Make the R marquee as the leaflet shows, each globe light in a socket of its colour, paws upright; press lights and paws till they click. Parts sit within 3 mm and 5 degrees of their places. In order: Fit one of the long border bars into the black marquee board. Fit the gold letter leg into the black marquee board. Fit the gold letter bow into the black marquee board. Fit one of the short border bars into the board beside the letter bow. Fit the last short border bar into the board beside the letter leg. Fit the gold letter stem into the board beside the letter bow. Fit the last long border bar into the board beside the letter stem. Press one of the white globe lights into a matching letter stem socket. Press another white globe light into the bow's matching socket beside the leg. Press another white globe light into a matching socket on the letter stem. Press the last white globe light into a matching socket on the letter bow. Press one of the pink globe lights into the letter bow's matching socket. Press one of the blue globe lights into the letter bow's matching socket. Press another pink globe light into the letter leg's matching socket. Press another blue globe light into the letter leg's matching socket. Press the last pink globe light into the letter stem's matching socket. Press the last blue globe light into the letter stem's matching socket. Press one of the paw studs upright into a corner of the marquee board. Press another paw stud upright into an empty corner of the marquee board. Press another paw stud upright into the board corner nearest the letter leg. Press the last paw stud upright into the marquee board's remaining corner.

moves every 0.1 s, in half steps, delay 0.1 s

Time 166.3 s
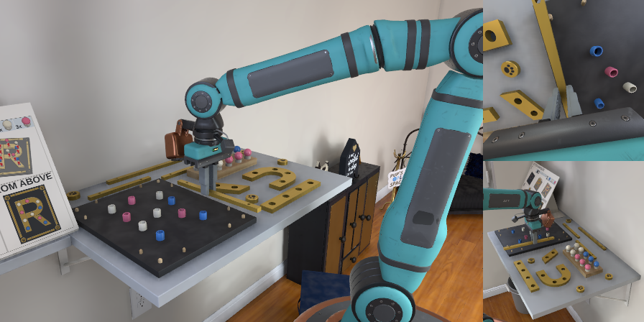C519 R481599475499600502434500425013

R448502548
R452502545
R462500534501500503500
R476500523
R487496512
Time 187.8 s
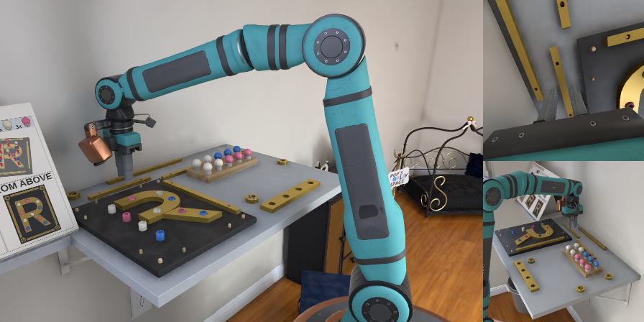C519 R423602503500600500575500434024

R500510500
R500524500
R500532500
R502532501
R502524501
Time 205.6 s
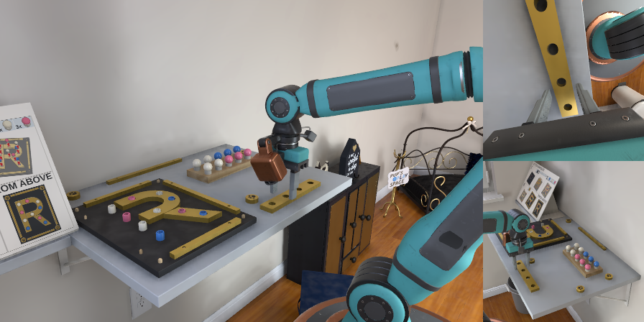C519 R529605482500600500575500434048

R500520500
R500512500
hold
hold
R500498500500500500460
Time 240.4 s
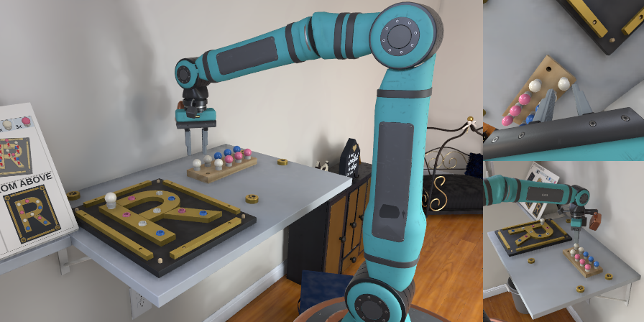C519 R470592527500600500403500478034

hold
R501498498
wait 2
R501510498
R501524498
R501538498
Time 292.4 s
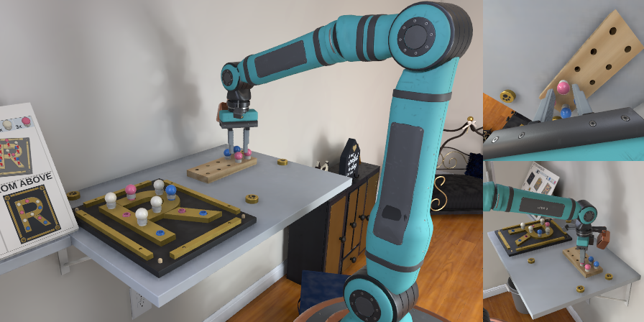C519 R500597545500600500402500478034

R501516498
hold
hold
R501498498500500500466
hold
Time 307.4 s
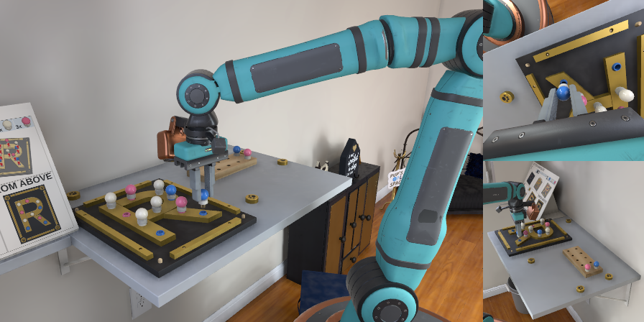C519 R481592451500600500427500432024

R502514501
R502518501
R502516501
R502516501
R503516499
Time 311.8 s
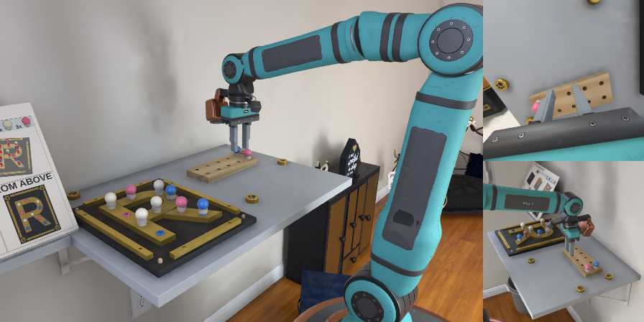C519 R502589532499600499426499432034

R536502624
R523506587
R514512551
R506514522
R504514506
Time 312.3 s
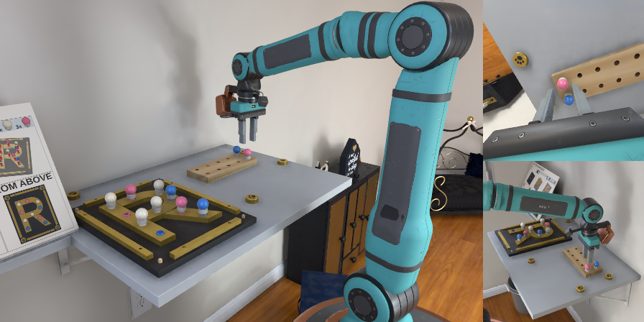C519 R508590553500600499426499432034

hold
R501504498
hold
hold
hold
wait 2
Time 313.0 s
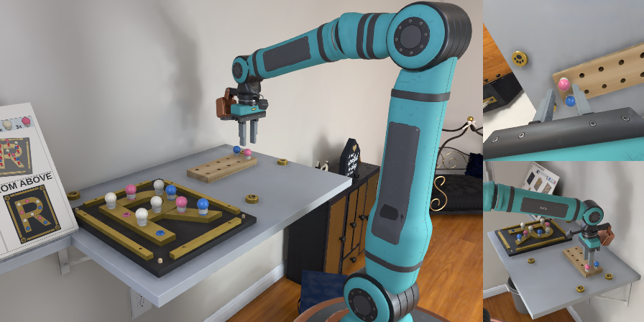C519 R508592553500600500427500432034

hold
R499496497
hold
hold
R501498498
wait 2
R501512498
R501526498
R501538498
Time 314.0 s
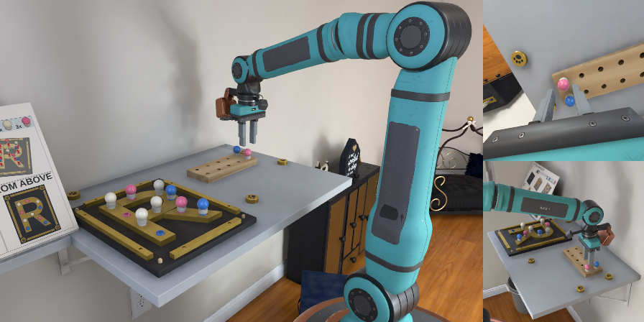C519 R508593553500600500427500432034

R501542498
R501536498
R501528498
R501514498
hold
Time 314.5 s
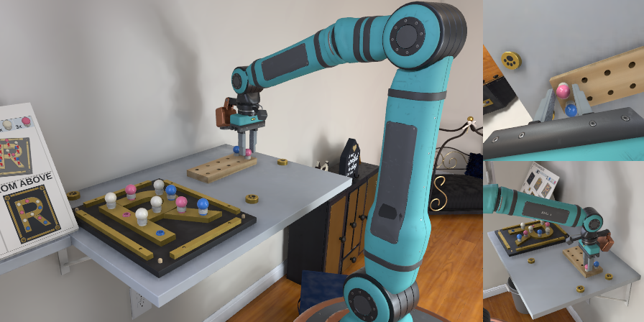C519 R507600553500600500427500432034

hold
R501498498500500500466
hold
hold
hold
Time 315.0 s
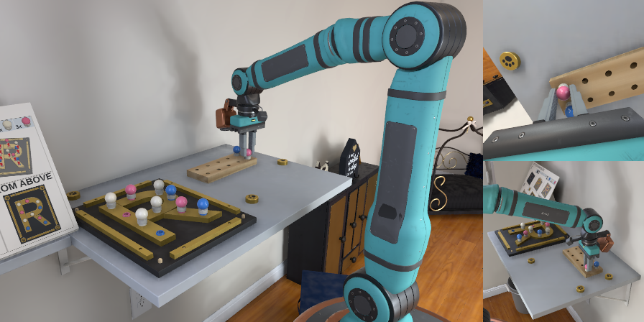C519 R507601553500600500427500432024

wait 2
R501480496
R500460494
R489432478
R475412460
R452412427
R432426395
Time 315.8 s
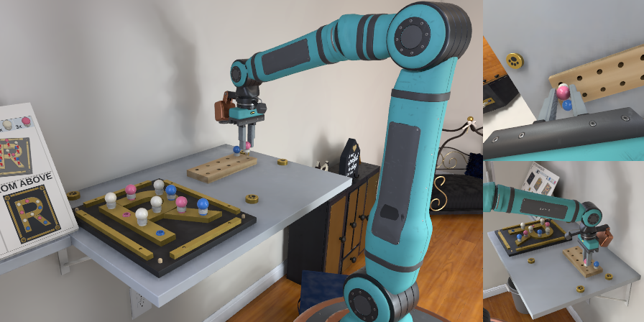C519 R506593551500600500427500432024

R418452372
R410474360
R407490355
R406496354
R406498352
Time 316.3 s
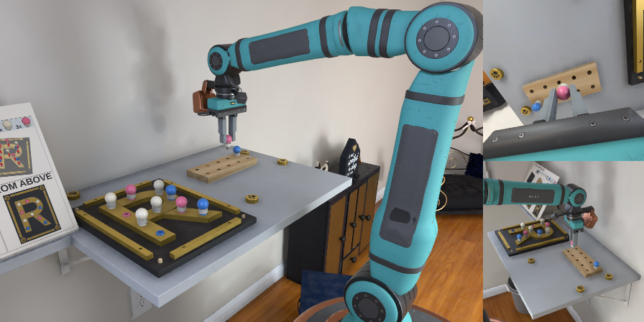C519 R490583528501600501427501432024

R406500352
R406500352
R406500354
R406498354
R406498354
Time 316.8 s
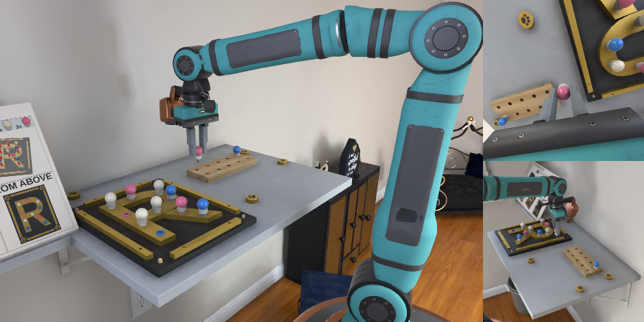C519 R471583499501600501427501432024

R406500354
R406500354
R406500354
R408502358
R417504370
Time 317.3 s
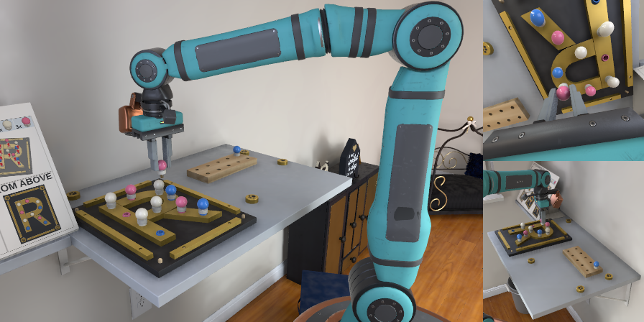C519 R452583470501600501427501432024

R429508387
R450524422
R469540453
R487548480
R497544492
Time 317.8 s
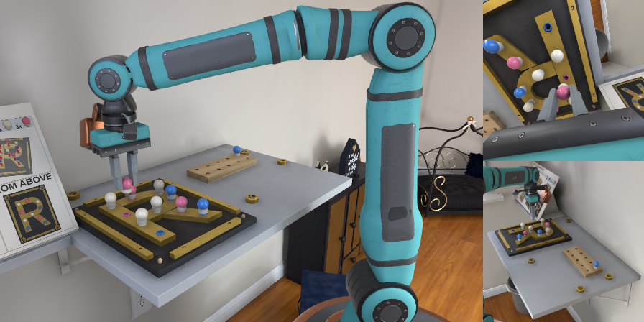C519 R439586450501600501427501432024

R501528498
hold
hold
hold
hold
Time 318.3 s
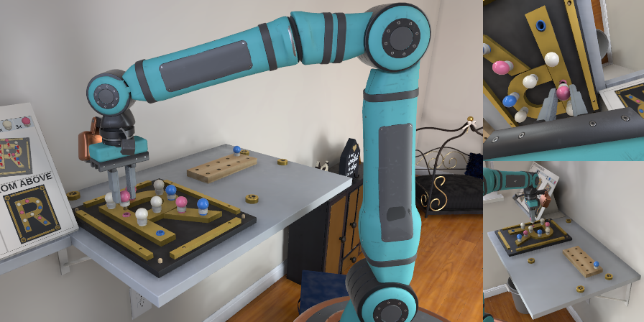C519 R438592449500600500427500432024

hold
hold
R504496501
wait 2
R504506501
R504512501
R504516501
R502516501
R502516501
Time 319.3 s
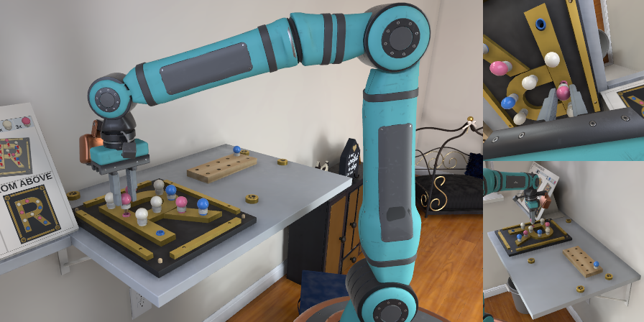C519 R439594449500600500427500432024

R502518501
R502518501
R504522501
R504520501
R504520501
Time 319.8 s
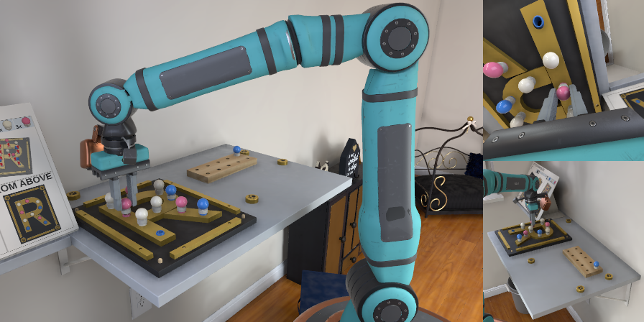C519 R438597449500600500427500432024

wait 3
R504502501
R504496501
R504494501
hold
hold
R504496501500500500510
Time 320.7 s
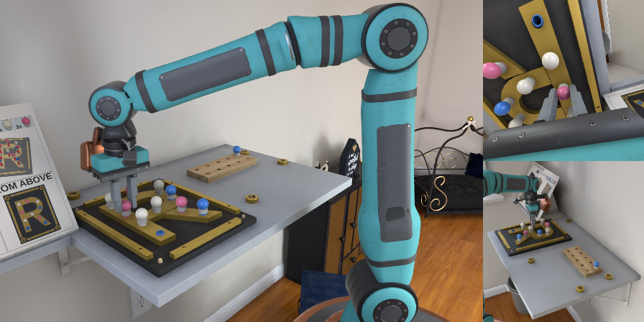C519 R438598449500600500427500432024

hold
R502498501
hold
hold
hold
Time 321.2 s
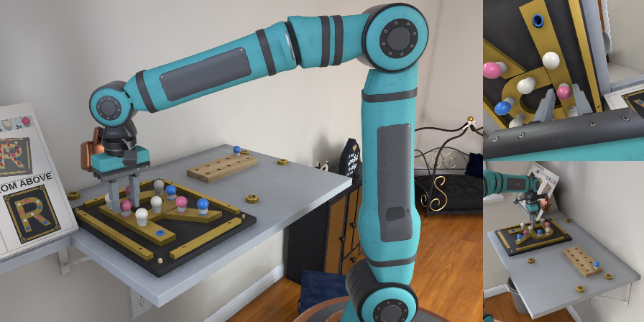C519 R438598449500600500427500432034

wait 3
R504482501
R504468501
R510448513
R519440529
R537446564
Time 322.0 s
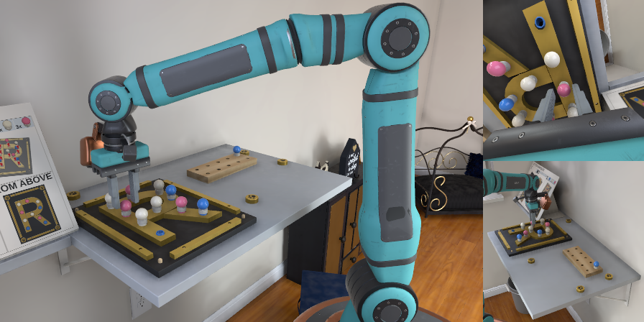C519 R439594449500600500427500432034

R556462598
R570480627
R579490642
R583496648
R586498651
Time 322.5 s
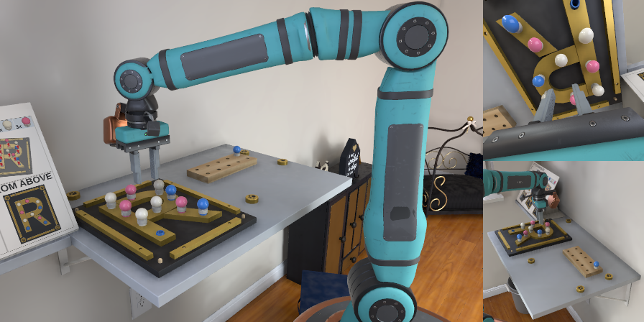C519 R448588468500600499426499432034

R585498653
R585498653
R585498653
R587498654
R587500654
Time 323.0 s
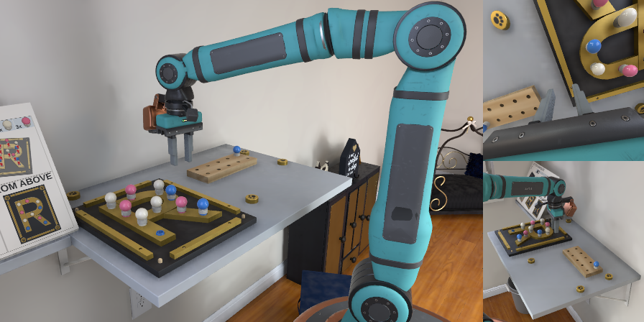C519 R465587498500600499427499432034

R585500653
R585500653
R585498653
R585498653
R583498652
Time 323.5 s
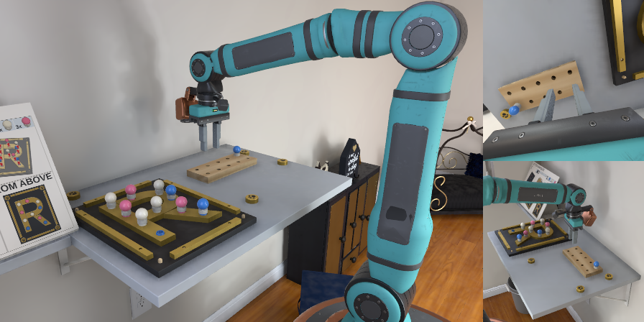C519 R481587528500600499426499432034

R581500647
R576504634
R560512604
R541520570
R521522539
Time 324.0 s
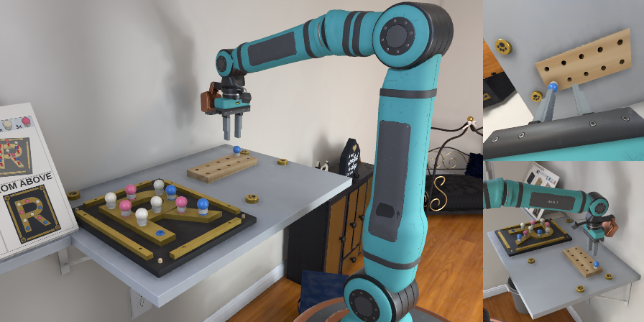C519 R496588556500600499426499432034

R510520517
R504514506
hold
hold
hold
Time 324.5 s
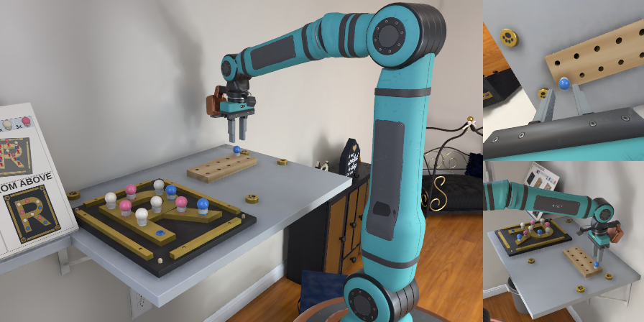C519 R499592561500600500427500432034

hold
hold
hold
R500498496
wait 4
R501510496
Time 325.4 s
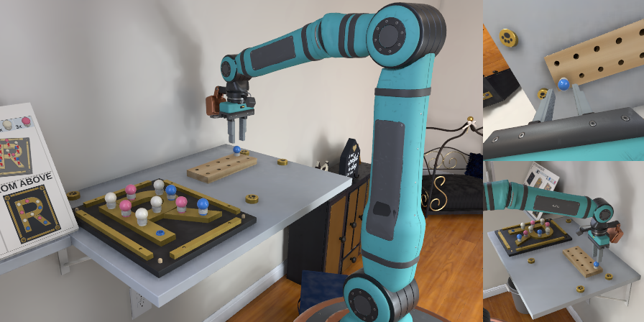C519 R499592561500600500427500432034

R500524496
R500538496
R499542497
R501536498
R501526498
